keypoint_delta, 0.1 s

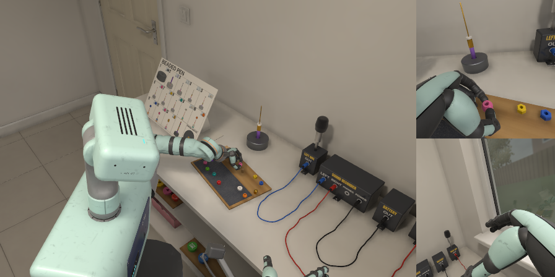R 150 543 330, 45 44 78, 90 -21 -39, 81, tips 13 -10 103, 18 89 104, 3 90 105. L 130 920 1003, 55 82 -16, -28 0 -96, 6, tips 15 -25 90, 15 -50 92, 5 -37 54. Base. Camera 981, 0 62 79, 100 0 0

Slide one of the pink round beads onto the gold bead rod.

R500500500 L514472536502500509498500498t500497498i501504498m500500500 B500500500
